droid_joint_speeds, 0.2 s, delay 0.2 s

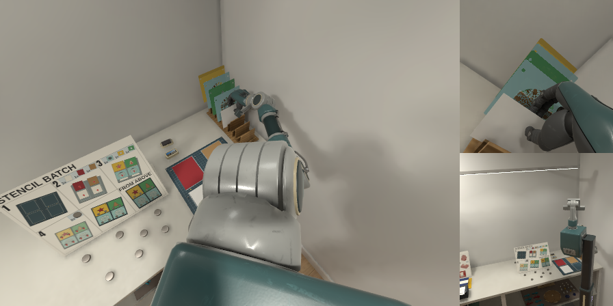R joints -22 28 69 73 68 -40 -45, 208 -744 149, 29 -25 -92, 70 -60 38, 20, tips 15 30 124, 24 64 125, 6 65 126, -10 40 66, -22 39 59. Torso joints 877. Base. Head -77 57. Camera 66 -75 786, 13 -53 -84, -97 -23 0

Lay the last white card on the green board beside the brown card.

[0.00, 0.00, 0.00, 0.00, 0.00, 0.00, 0.00, 0.91, 0.000, 0.000, 0.000, 0.000, -0.008, -0.003, 0.000, -0.005, 0.001, 0.000, 0.000, 0.000, 0.000, 0.000, 0.000, 0.000, 0.000, 0.000, 0.00, 0.00, 0.00]
